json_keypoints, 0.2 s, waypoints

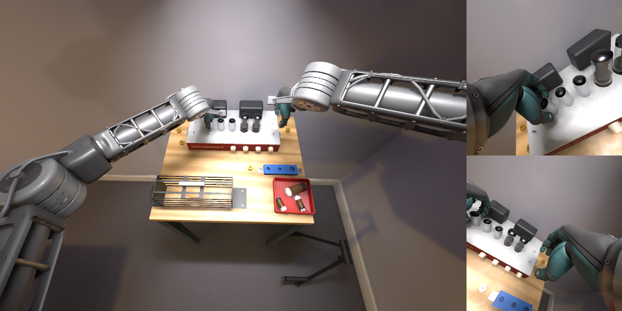R 630 -142 217, 0 0 -100, 100 -1 0, 39, tips 16 20 124, 24 74 126, 6 74 125, -10 40 66. L 712 102 100, 2 -1 -100, -100 1 -2, 36, tips 15 -21 125, 24 -72 126, 6 -72 125, -10 -41 61. Head 1 59. Camera 228 1 653, 51 1 -86, 2 -100 0
{"right": {"points": [630.3, -142.0, 336.6, 600.3, -141.2, 216.7, 659.7, -142.0, 216.5], "thumb": [15.6, 19.7, 124.1], "index": [24.0, 74.0, 125.7], "middle": [6.4, 74.3, 125.0], "ring": [-9.9, 40.1, 65.6]}, "left": {"points": [709.5, 102.6, 219.9, 683.6, 102.2, 99.4, 739.4, 101.8, 100.4], "thumb": [15.5, -21.0, 124.7], "index": [23.7, -71.8, 125.6], "middle": [6.2, -71.9, 124.6], "ring": [-9.9, -41.3, 61.0]}, "head": [0.016, 1.031]}

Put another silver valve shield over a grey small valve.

{"right": {"points": [630.4, -141.9, 336.7, 600.3, -141.1, 216.8, 659.8, -141.9, 216.7], "thumb": [15.5, 19.8, 124.1], "middle": [6.7, 74.8, 125.4], "ring": [-9.9, 40.1, 65.7]}, "left": {"points": [709.6, 102.7, 220.3, 681.2, 102.2, 99.8, 742.2, 101.8, 100.8], "thumb": [15.5, -18.4, 124.5], "index": [23.7, -75.1, 125.5], "middle": [6.2, -74.1, 125.6], "ring": [-9.9, -40.2, 65.2]}, "head": [0.014, 1.029]}
